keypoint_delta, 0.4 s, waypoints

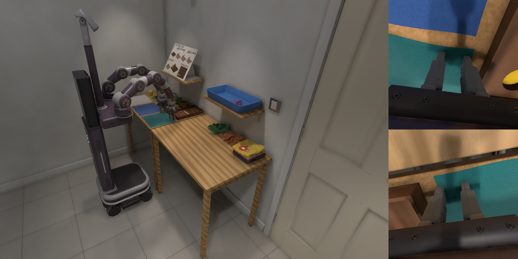R -188 937 1790, -2 100 3, -84 0 -55, 27. L -293 937 1953, 2 100 -4, 84 0 54, 28. Base. Camera 951, 1 50 86, 100 -2 0

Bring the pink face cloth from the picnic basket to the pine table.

R496503498496500497504500502 L497504498496499497504499502
